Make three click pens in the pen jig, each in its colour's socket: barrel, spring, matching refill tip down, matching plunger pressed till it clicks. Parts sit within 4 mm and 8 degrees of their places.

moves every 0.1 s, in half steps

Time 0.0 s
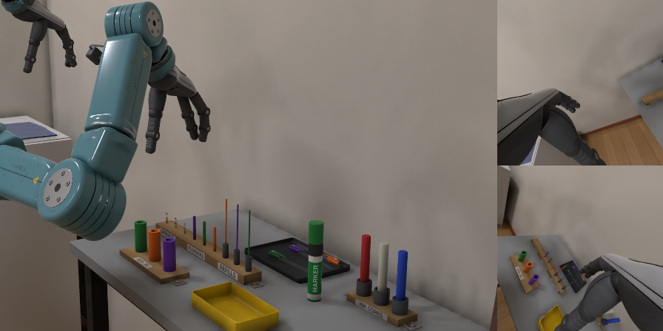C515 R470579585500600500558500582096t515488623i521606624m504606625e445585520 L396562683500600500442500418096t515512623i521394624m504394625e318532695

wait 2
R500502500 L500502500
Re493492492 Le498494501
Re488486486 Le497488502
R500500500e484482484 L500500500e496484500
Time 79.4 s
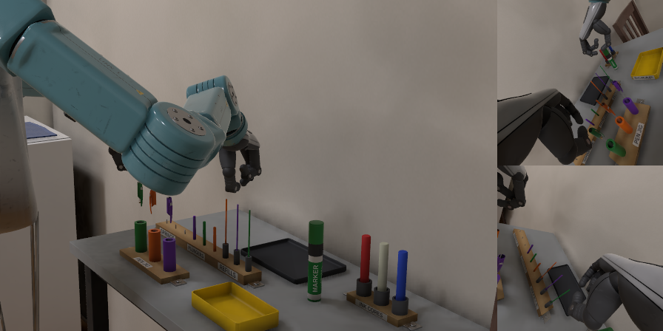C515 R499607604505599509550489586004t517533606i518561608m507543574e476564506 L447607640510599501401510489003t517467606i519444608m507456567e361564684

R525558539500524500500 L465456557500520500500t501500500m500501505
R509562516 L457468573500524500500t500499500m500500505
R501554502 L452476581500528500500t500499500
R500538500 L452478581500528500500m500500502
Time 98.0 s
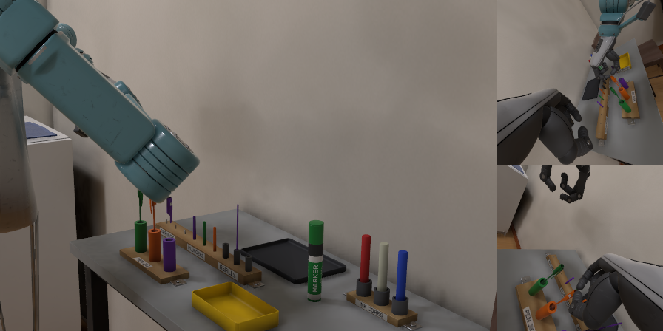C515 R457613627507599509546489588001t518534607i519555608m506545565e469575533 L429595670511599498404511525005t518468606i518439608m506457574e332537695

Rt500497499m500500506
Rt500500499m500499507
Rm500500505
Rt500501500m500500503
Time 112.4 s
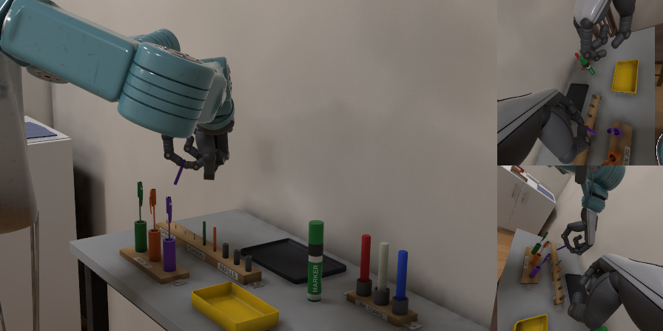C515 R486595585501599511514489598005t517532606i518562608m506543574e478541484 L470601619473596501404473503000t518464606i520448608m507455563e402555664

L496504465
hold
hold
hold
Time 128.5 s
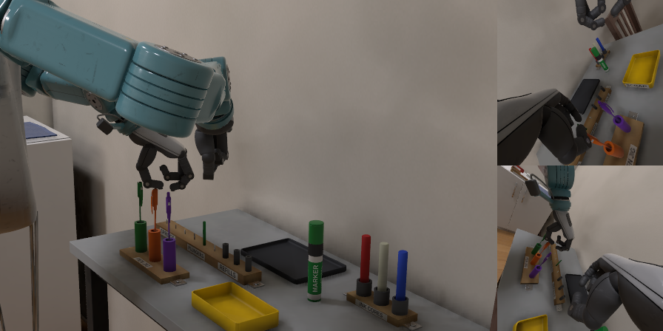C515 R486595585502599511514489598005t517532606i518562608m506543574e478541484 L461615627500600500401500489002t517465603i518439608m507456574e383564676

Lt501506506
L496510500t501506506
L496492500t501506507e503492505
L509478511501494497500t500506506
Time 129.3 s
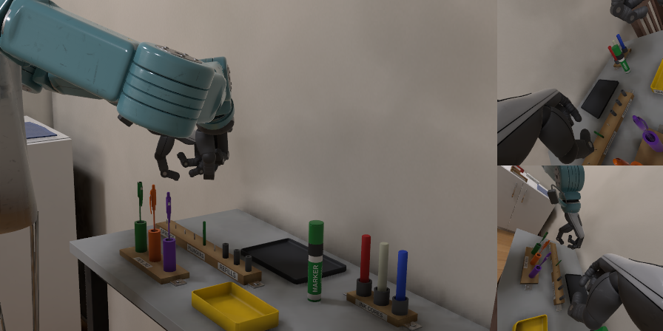C515 R486595585502599511514489598005t517532606i518562608m506543574e478541484 L472611637507600502403508476008t518470609i518439608m507456574e386562676

L548570539502488492500e508520477
L534586527e506522474
L524590521e505526472
L517582513e503526473
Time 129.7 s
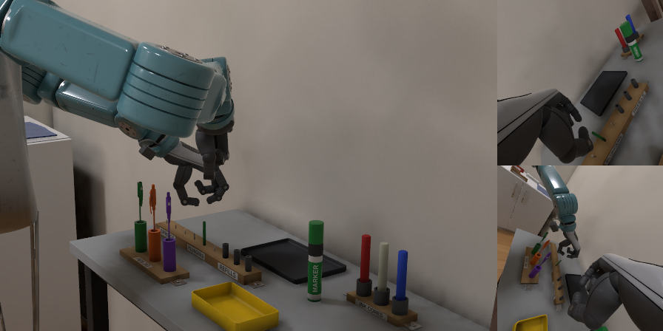C515 R486595585502599511514489598005t517532606i518562608m506543574e478541485 L478628642509600503404510473005t518468607i518439608m507456574e387566670

L508564507e502522476
L503546501e499516482
L500536500e498512485
L498526501e499508489
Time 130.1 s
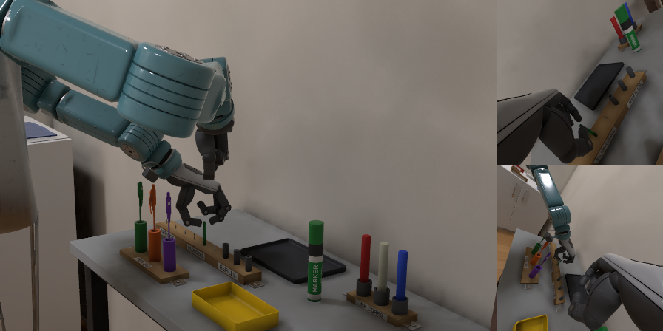C515 R486595585502599511514489598005t517532606i518562608m506543574e478541484 L479638643510600503404510473005t518468607i518439608m507456574e388570666

Le498504497
L500502500
hold
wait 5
Lt500498500i500503500
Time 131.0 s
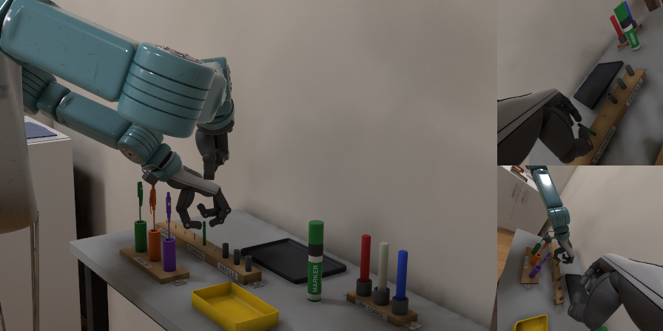C515 R486595585501599511514489598005t517532606i518562608m506543574e478541484 L479638643510599503404510473005t518468607i518439608m507456574e388571665

L501500502t500496500i501505500
hold
L500498500t500497500i501505500
L500496500i500505500
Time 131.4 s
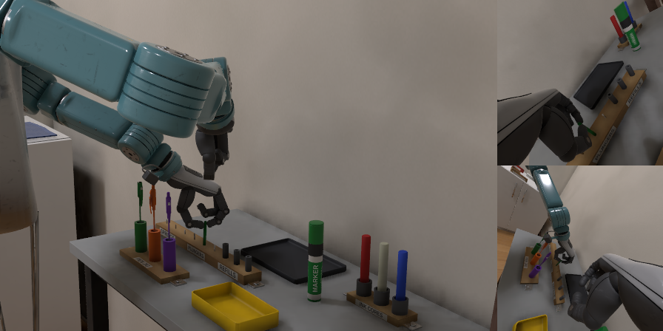C515 R486595585501599511514489598005t517532606i518562608m506543574e478541484 L479638643510599503404510473000t518464607i519445608m507456574e388571665

Lt499498500i500505500
Lt500501499i500501499
Lt500498497i500502497m500500498
Lt501497497i501502497m500500497
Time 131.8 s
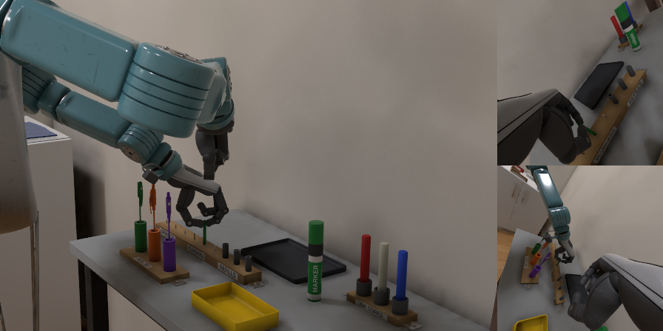C515 R486595585501599511514489598005t517532606i518562608m506543574e478541484 L479638643510599503404510473000t518465606i519447607m507456573e388570666

Lt501495498i501504499m500500497
L500492500m500500497
L500478500m500500497
L499456498i500504498m500500497
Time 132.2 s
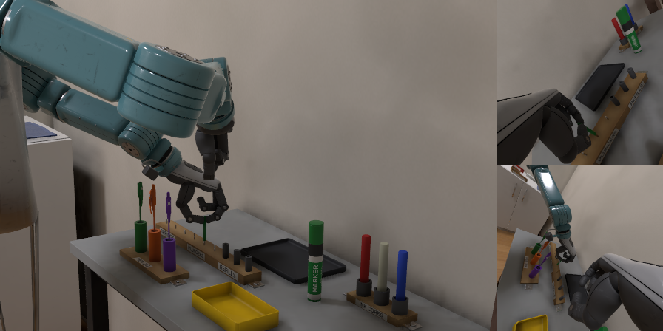C515 R486595585501599511514489598005t517532606i518562608m506543574e478541484 L479635643510599503404510473000t518464606i519447608m507456569e388570666

L495436499t500496498m500500497
L490416499e497468534
L487402501499500503500m500500497e499458539
L478400498497500511500e503452537
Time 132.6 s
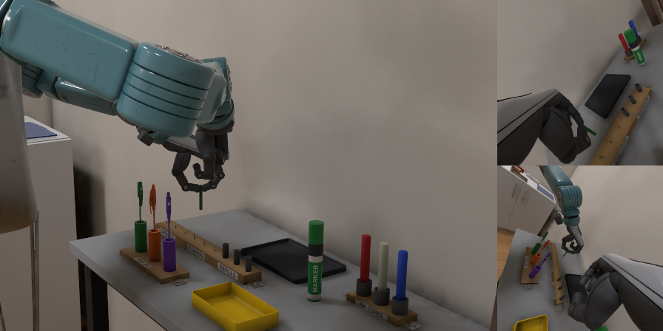C515 R486595585501599511514489598005t517532606i518562608m506543574e478541484 L477617643509600502404509473000t518464606i519447608m507456565e387564673

L464410497494502522500e505452534
L452430497493504532500m500499498e507454528
L447450496491504537500e509460520
L442466496491502537500e504468516
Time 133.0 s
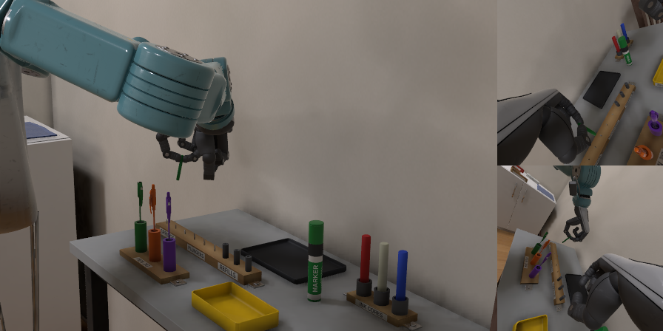C515 R486595585501599511514489598005t517532606i518562608m506543574e478541484 L466603642488599497404487475000t518464606i519447608m507455563e388555679

L435478495491502533500
L435490495493502525500
L445498497496502514500
L463502496499500505500
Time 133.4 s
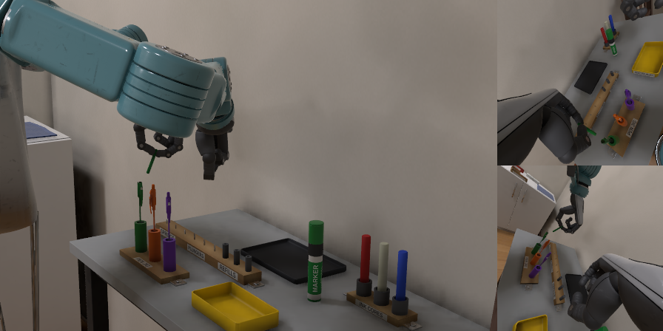C515 R486595585501599511514489598005t517532606i518562608m506543574e478541484 L455601641474596494406474477000t518464606i519447608m507455563e385552682

L483502498
hold
hold
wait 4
L496508498
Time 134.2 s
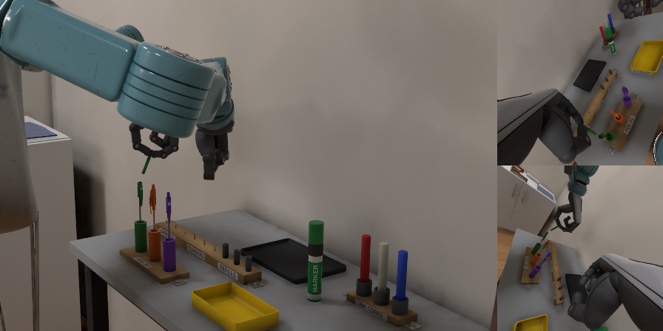C515 R486595585501599511514489598005t517532606i518562608m506543574e478541485 L453601641474596493407473477000t518464606i519447608m507455563e384553683

L491514496
L489518497
L492516498
L496516498
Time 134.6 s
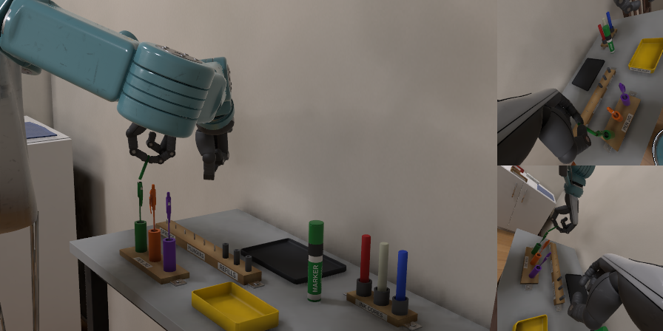C515 R486595585501599511514489598005t517532606i518562608m506543574e478541485 L451604640474596493407473477000t518464606i519447608m507455563e382554683

L499512498
L500508500
hold
hold
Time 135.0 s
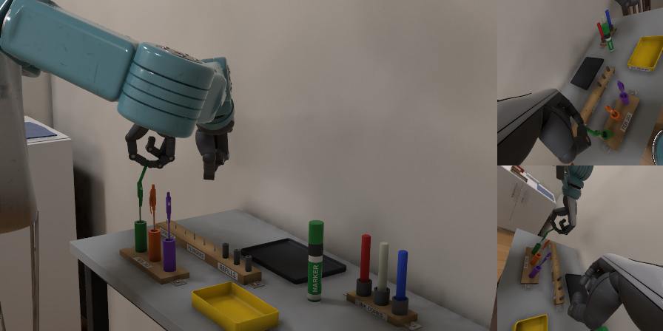C515 R486595585501599511514489598005t517532606i518562608m506543574e478541484 L451606640474596493407473477000t518464606i519447608m507455563e382555682

hold
L497500499501500495500
L495500499504500486500
L490500499507500475500
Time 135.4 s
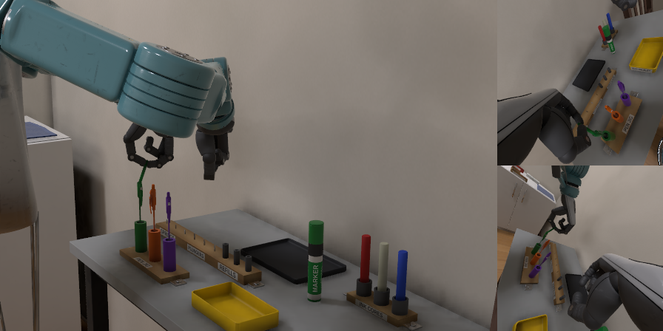C515 R486595585501599511514489598005t517532606i518562608m506543574e478541484 L450606640480598495405479476000t518464606i519447608m507455563e380556683

L487500498508500470500
L485500497511500466500
L485502497511500466500
L489504497507500473500e465512506
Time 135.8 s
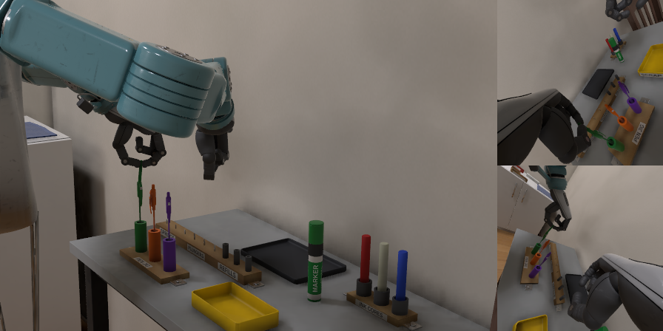C515 R486595585501599511514489598005t517532606i518562608m506543574e478541484 L448606640503600502403504476000t518464606i519447608m507455563e372559685

L492508498505500481500
L496516498503500489500
L498526501
L499530503
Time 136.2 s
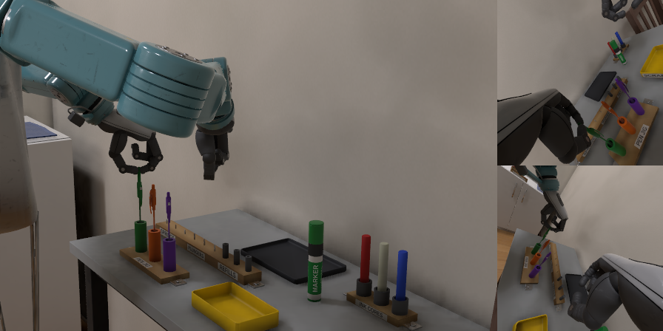C515 R486595585501599511514489598005t517532606i518562608m506543574e478541484 L448610639510599504404511476000t518464606i519447608m507455563e368562684

L499526503
L498516501
hold
hold
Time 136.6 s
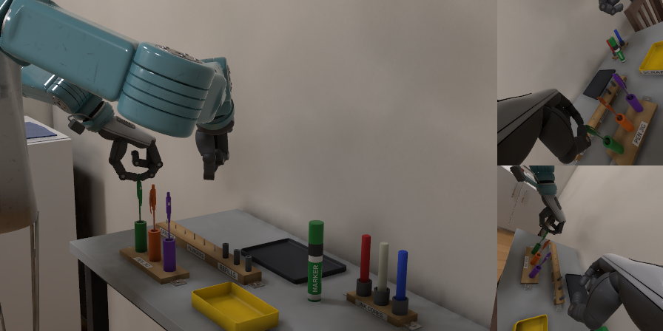C515 R486595585501599511514489598005t517532606i518562608m506543574e478541485 L448613640510599504404510476000t518464606i519447608m507455563e367563684

L500500500
hold
Lt500498500i500502499
L500502500t501500500i500501500
Lt500501500i500499500
L500504500t500502500i500498500
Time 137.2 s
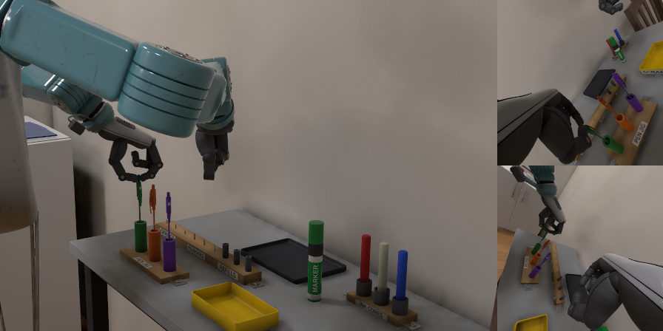C515 R486595585501599511514489598005t517532606i518562608m506543574e478541485 L448613640510599504404510476000t518465607i519446608m507455563e367563684

L500500500t500502500i500497500
L499494498t500503500i500497500
L500488500t500503500i499494500m500501504
L500484500t500501500m500502507
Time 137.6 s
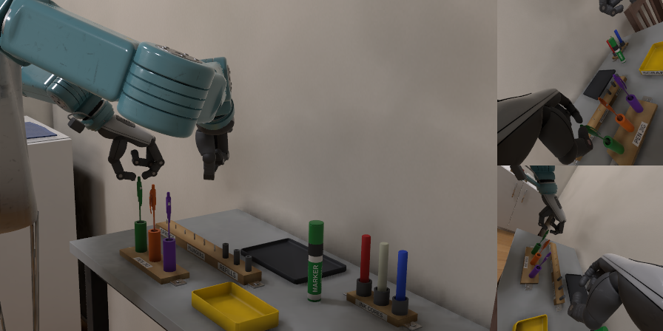C515 R486595585501599511514489598005t517532606i518562608m506543574e478541485 L447612640510599504404510476004t518468607i518441608m507456565e367563684

L505486501499500503500m500502507
L514492504496500509500t500499500m499500506
L522500506494500513500m499499504
L526504506494500513500m500500502
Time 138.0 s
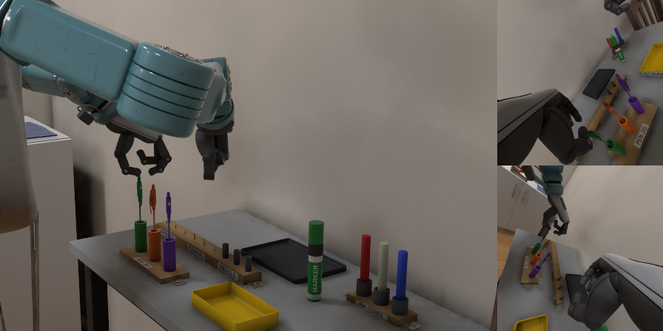C515 R486595585502599511514489598005t517532606i518562608m506543574e478541485 L450611640503600501403504476004t518467607i518439608m506457572e370561684

L521510504494500510500m500499502
L511516503
L503522501e503502498
L499522498m500500501
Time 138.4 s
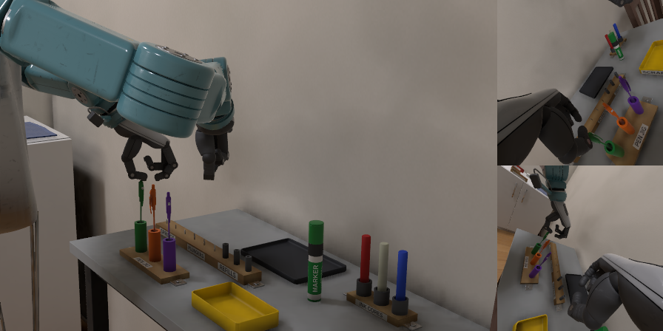C515 R486595585501599511514489598005t517532606i518562608m506543574e478541485 L452614641500600500403500475004t518466605i518439608m506456574e373561683

L500520500
L498524501
L497524502501500502500t499503503
hold
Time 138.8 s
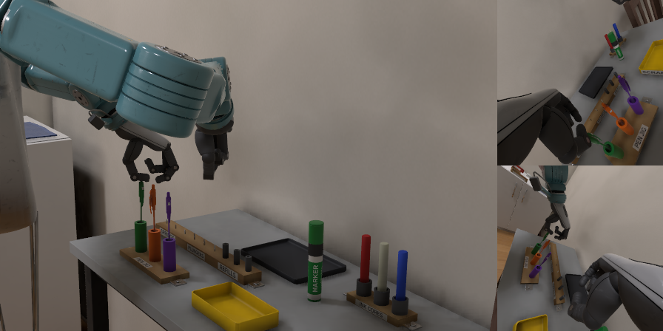C515 R486595585502599511514489598005t517532606i518562608m506543574e478541485 L453615640500600499403500476001t517464603i518439608m506457574e373561683

Lt500505505
Lt500506505
Lt500507506
Rt500497500i499503500 L494516501
Rt500491501i499509500 L494500501t500507506
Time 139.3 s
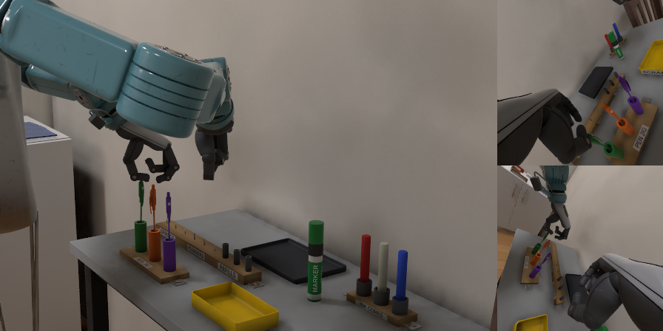C515 R486595585502599511514489598006t517532606i518563608m506543574e478541485 L453614640500600499403500476002t517465604i518439608m506457574e373561683

Rt499487501i498514500 L492478502t501510506i500497499
Rt498486503i498516504 L493454508t500515505i499491499
Rt497485511i498516513 L487436517t499520501i498487500
Rt498485515i499514516 L468436541t498518501i497484503
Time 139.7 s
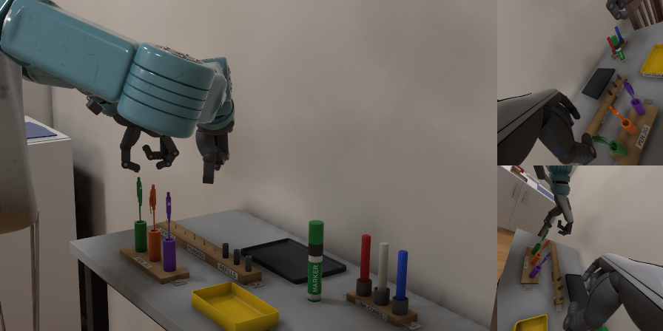C515 R486595585501599511514489598033t516515611i515582614m506543574e478541485 L451606642500600500403500476023t517482610i517431608m506456574e372558685

Rt502488513i500508511 L448448566t497512507i498483512e430450547
L438454581t499508512i499484516e412444548
Rt501499502i500500501 L435456583t502505512i500490512e404442538
Rt499499501 L437456580t501502507
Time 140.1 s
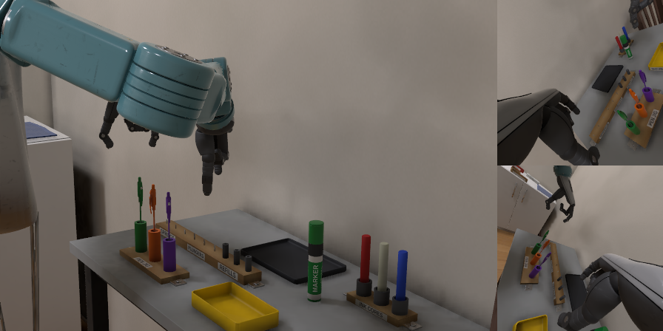C515 R486595585501599511514489598048t517504624i515590625m506543574e478541484 L439596657500600500403500476048t516496622i515409624m506456574e355547694

L442460572t500501503
Rt499499500 L455468558t501500501
L470478540t501501500
L484488521t499501499
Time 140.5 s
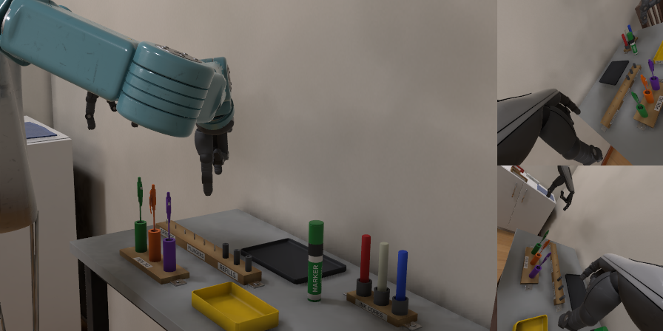C515 R486595585501599511514489598049t515503625i515591625m506543574e478541484 L429589669500600500403500476049t517497625i515409625m506456574e340538697

Lt498500500
hold
hold
hold
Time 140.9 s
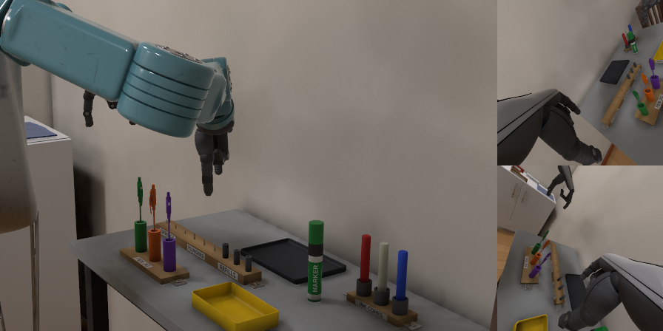C515 R486595585501599511514489598049t515503624i515591625m506543574e478541485 L429588670500600500403500476049t515497625i515409625m506456574e339538697

hold
hold
hold
hold
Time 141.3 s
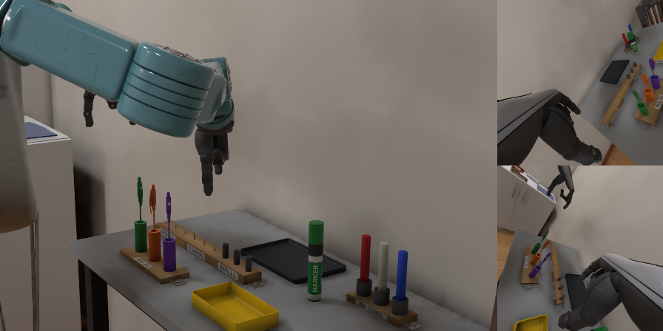C515 R486595585501599511514489598049t515503624i515591625m506543574e478541485 L429588670500600500403500476049t515497625i515409625m506456574e339538697

done
